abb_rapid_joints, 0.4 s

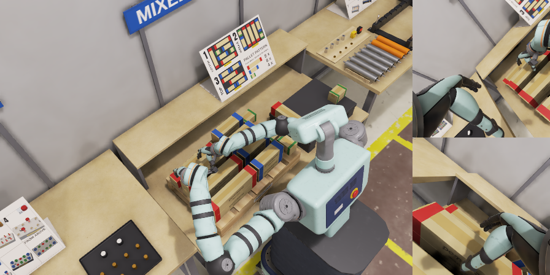R joints 90 1 -59 67 63 -96 110, 548 200 252, -1 21 -98, 100 3 0, 74, tips 13 -4 105, 18 83 106, 4 83 105. L joints 136 122 -90 122 131 -100 61, 396 400 495, 0 0 -100, -100 0 0, 81, tips 13 10 103, 18 -89 104, 3 -90 105. Torso joints 181. Base. Camera -234 722 1674, 50 -35 -80, -67 -74 -9
T_ROB_R: MoveAbsJ [89.9,0.9,-58.5,66.6,63.1,-96.0,109.6], vmax, fine, tool0;
T_ROB_R: g_MoveTo 74.2;
T_ROB_R: Set_thumb [12.6,-4.1,104.6];
T_ROB_R: Set_index [18.0,82.6,105.5];
T_ROB_R: Set_middle [3.6,82.7,105.4];
T_ROB_L: MoveAbsJ [136.5,121.7,-89.8,122.1,130.5,-100.4,60.7], vmax, fine, tool0;
T_ROB_L: g_MoveTo 80.6;
T_ROB_L: Set_thumb [12.7,10.3,103.3];
T_ROB_L: Set_index [17.8,-89.1,104.3];
T_ROB_L: Set_middle [3.4,-89.5,105.2];
Set_torso [180.7];
Set_base [0.0,0.0,0.0];

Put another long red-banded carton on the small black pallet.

T_ROB_R: MoveAbsJ [87.2,0.3,-60.6,65.6,59.6,-92.3,108.8], vmax, fine, tool0;
T_ROB_R: g_MoveTo 59.4;
T_ROB_R: Set_thumb [12.8,9.7,105.1];
T_ROB_R: Set_index [17.8,73.8,106.1];
T_ROB_R: Set_middle [3.6,78.1,105.4];
